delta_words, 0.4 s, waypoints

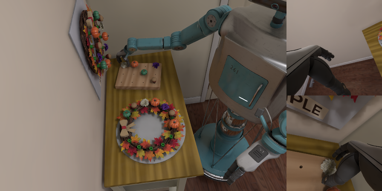R -238 979 1056, 0 100 -1, -79 1 62, 64, tips 15 7 125, 21 86 125, 4 86 125. L 245 689 213, 0 100 0, 83 0 56, 96, tips 15 12 123, 21 -106 124, 4 -106 125. Base. Camera 1046, -8 79 61, 99 10 0

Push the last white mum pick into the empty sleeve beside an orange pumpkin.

R down 12 tipaway 0 close 14t500507500i500493500m500493500 L right 0 B500500500
